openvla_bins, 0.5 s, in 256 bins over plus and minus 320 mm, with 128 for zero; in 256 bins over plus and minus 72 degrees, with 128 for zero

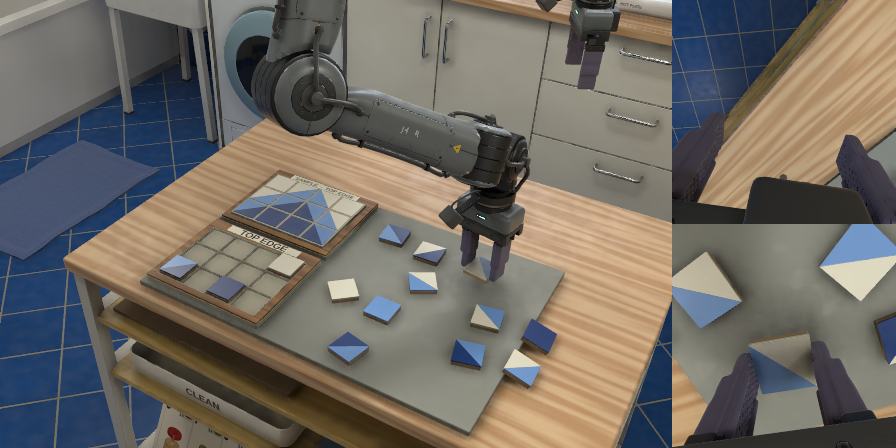R 238 65 1248, 0 81 59, -73 -40 55, 44. L 443 -280 1395, 0 81 59, -4 59 -81, 94. Base. Camera 849, 0 -81 -59

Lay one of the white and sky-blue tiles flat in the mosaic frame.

77 119 135 128 164 155 106 128 128 128 128 128 128 255 128 128 128
